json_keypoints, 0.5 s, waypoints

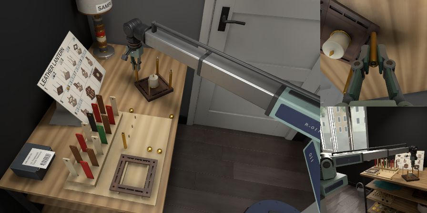R 905 -503 131, 0 0 -100, 97 -25 0, 13. Base. Camera 604 458 917, 12 -66 -74, -98 -19 1
{"arm": {"points": [905.2, -503.7, 250.6, 889.5, -499.1, 130.6, 921.3, -507.4, 130.6]}, "base": [0.0, 0.0, 0.000]}

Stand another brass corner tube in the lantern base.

{"arm": {"points": [905.2, -503.7, 228.3, 892.8, -500.0, 108.2, 918.0, -506.6, 108.3]}, "base": [-0.2, 0.0, 0.000]}
